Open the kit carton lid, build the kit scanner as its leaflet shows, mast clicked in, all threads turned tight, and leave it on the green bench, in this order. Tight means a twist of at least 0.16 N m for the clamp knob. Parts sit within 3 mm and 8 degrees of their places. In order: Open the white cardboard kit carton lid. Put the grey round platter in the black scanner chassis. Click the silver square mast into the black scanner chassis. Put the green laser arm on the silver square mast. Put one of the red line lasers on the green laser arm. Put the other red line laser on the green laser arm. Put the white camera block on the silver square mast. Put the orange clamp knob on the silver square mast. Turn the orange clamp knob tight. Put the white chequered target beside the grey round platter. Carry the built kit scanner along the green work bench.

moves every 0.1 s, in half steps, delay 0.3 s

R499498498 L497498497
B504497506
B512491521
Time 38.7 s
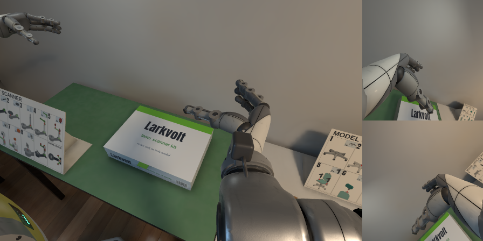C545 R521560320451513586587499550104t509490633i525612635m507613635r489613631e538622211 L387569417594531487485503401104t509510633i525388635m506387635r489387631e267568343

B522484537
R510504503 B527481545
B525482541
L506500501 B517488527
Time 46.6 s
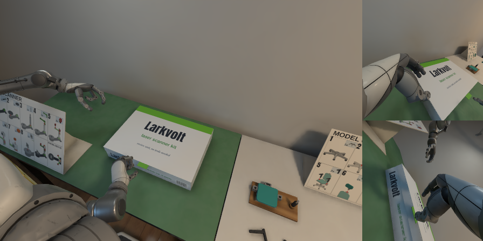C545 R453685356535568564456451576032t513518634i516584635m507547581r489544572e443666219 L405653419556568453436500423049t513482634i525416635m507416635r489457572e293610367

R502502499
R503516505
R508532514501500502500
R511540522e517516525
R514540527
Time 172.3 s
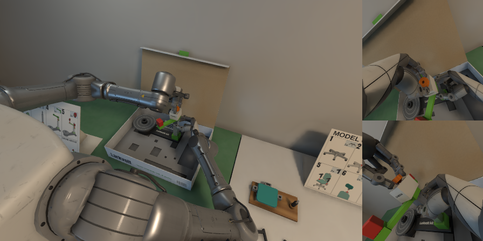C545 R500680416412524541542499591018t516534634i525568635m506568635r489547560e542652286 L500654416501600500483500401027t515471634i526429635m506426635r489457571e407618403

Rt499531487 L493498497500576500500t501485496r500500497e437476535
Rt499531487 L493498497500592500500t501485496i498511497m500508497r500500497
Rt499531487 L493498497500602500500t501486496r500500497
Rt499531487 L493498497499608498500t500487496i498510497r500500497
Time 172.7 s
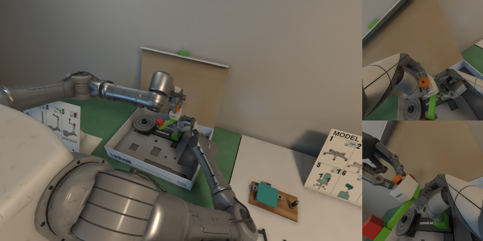C545 R500680416412524541542499591018t516534634i525568635m507568635r489547560e542652286 L500654416500600500451500413024t515469634i526429636m507428635r489456568e399615407

Rt499531487 L492498498499608498500t500487497r500499497
Rt499531487 L493498500497604499500t500487497r500499497
Rt499531487 L494498501497600499500t500486496
Rt499531487 L494498501497598499500t500487496r500499498
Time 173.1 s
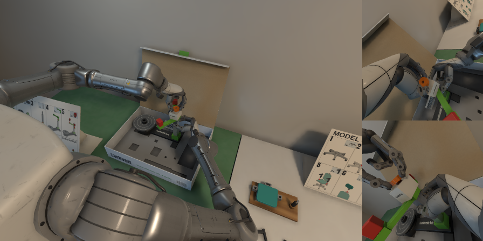C545 R500680416412524541542499591018t516534634i525568635m507568635r489547560e542652286 L500654416499600501404500473024t515469634i526429636m507427635r489456564e387607414

Rt499531487 L494498501497596499500t500488497m500507498
Rt499531487 L497498502500600500500t500489497r500499499
Rt498531487 L496498500500606500500t500488497r499499499
Rt498531487 L497496499498604501500t500488497
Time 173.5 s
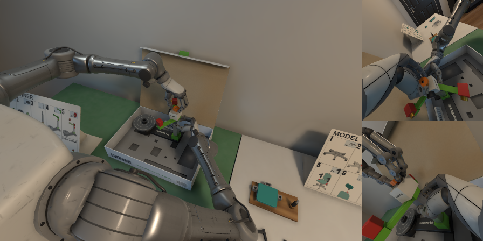C545 R500680416412524541542499591018t516534634i526568635m507568635r489547560e542652286 L499654416500600501410499544024t515469634i526429635m507427635r489455561e392597415

Rt498531487 L498498497498594501500t500488497
Rt498531487 L498498497498578501500t500494499i500505499m500504499
Rt498531487 L495498496501556502500t500499500i500499500m500499500r501500500
Rt498531487 L495498496t500500499
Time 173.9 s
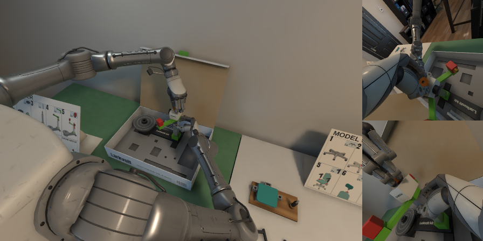C545 R500680416412524541542499591018t516534634i526568635m507568635r489547560e542652286 L500654417501600500464500593024t515470634i525430635m507428635r488454560e413595408

Rt498531487 L495496496501492502500t500500499i500498500m500498500
Rt498531487 L495498499501460502500e459504525
Rt498531487 L493498500500434500500t500499500i500498500m500498500
Rt498531487 L495496499499414498500t499503500i500495500m500495500r500501501
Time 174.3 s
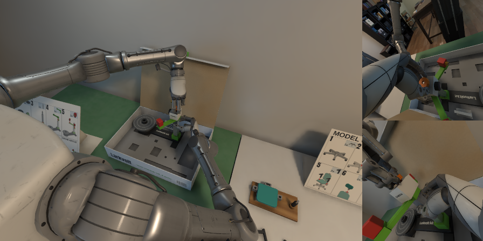C545 R500680416412524541542499591018t516534634i526568635m507568635r489547560e542652286 L500654416500600500480500598029t515473634i526428635m507426635r489454560e421594404

Rt498531487 L495498499499400498500t499506500i500493500m500494500r500502505e390512542
Rt498531487 L496498498501396497500m500496500r500503507
Rt498531487 L495498496500402496500r500502507
Rt498531487 L496498493500406496500r500500506e440512513
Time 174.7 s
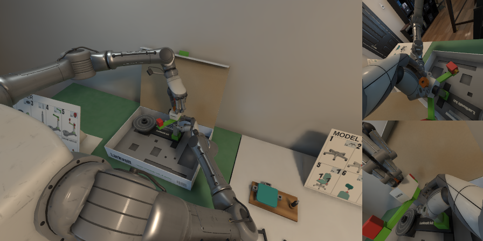C545 R500680416412524541542499591018t516534634i526568635m507568635r489547560e543652286 L499654417499600501431498572036t514475634i526424635m507422635r489455562e401596413

Rt498531487 L498498492500406496500t500501501r500500504e456566493
Rt498531487 L500498493500404496500e479596480
Rt498531487 L501498495501398497500
Rt498531487 L501498497502394499500t500498500i500502500m500502500
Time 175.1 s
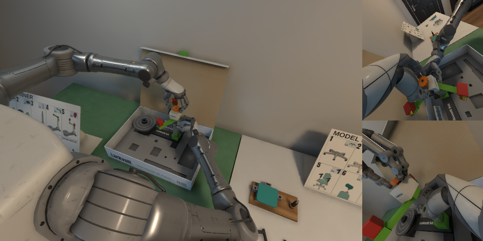C545 R500680416412524541542499591018t516534634i526568635m507568635r489547560e543652286 L499654416499600500400499499041t514478634i526421635m507420635r490457571e387600416

Rt497531487 L503498498503394498500t501495500i500505500m500505500
Rt497531487 L503498498503394498500t501494500i500505500
Rt497531487 L502498499503400501500t501495500i500505500m500505500
Rt497531487 L500498500503412501500t501495500i500505500m500505500
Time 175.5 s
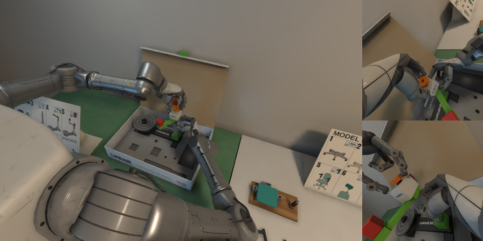C545 R500680416412524541542499591018t516534634i526568635m507568635r489547560e543652286 L499654416500600499423499436038t514477634i526423635m507422635r490457571e391615410

Rt497531487 L500498500503434501500t500498500i500502500m500501500e563508469
Rt497531487 L497498499502458503500t500496499i499501499m500501499e543488486
Rt497531487 L495498499502492503500t501491498i499504499m500504498r500499498
Rt497531487 L496496498503524501500t501487496i499506498m500506497r500500497
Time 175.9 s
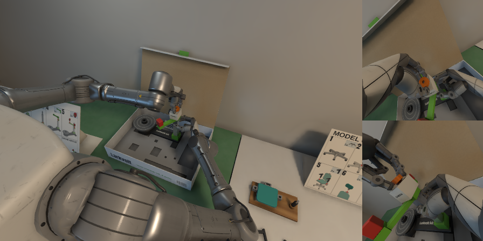C545 R500680416412524541542499591018t516534634i526568635m507568635r489547560e543652286 L500654416502600499476500403027t515471634i526428636m507426636r490457571e406621402

Rt497531487 L496496498502554499500t500490497m500505498r500500497
Rt497531487 L495496499500576500500t500492498r500500497e435476536
Rt497531487 L493496497500592500500t500490498m500505499r500500497
Rt497531487 L493496497500602500500t500489497i499507498m500506498r500500497
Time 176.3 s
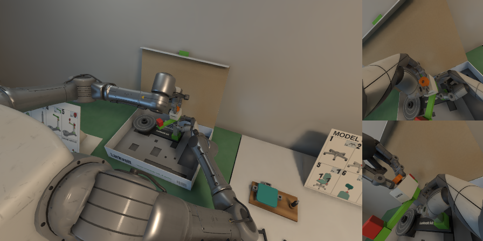C545 R500680416412524541542499591018t516534634i526568635m507568635r489547560e543652286 L500654416500600500463501407025t515469634i526428635m507427635r490457568e403618405

Rt497531487 L495496499499608498500t500487496i499508498m500507498r500500497
Rt497531487 L495496499497608499500t500488496r500499497
Rt497531487 L495496499497604499500t500488496r500499497
Rt497531487 L496498500497598499500t500488496
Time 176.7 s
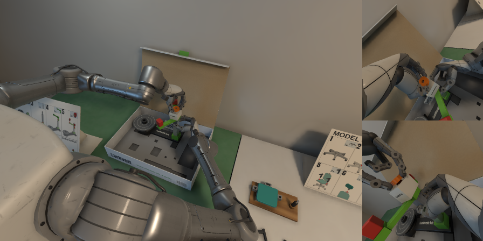C545 R500680416412524541542499591018t516534634i525568635m507568635r489547560e543652286 L500655416499600501410500456024t516468634i526428635m507427635r490456564e388611412

Rt497531487 L497496502497596499500t500488496r500499498
Rt497531487 L496496500497596499500t500488497
Rt496531487 L497496499497600499500t500488497r499498499
Rt496531487 L497496499498606501500t499488497
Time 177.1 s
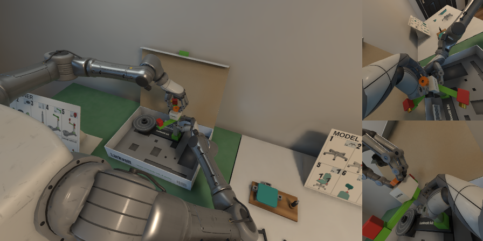C545 R500680416412524541542499591018t516534634i525568635m507568635r489547560e543652286 L499655416499600501404499529024t516468633i526428635m507427635r489455561e389598416

Rt496531487 L498496497498602501500t499488496
Rt496531487 L499496494498594501500t499489497
Rt496531487 L497496495499576503500t500494499i499503499m500503499
Rt496531487 L496496493501554502500t500499500i500499500m500499500
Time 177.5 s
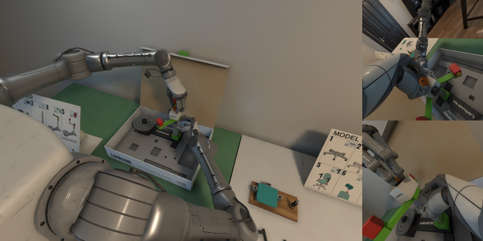C545 R500680416412524541542499591018t516534634i525568635m507568635r489547560e543652286 L499655417501600501450500587024t516468633i526428635m507427635r489453560e408597410

Rt496531487 L496496493501532502500t500499500
Rt496531487 Lt500499499i500498500m500498500
Rt496531487 Lt500500499i500498500m500498500
Rt496531487 Li500497500m500498500
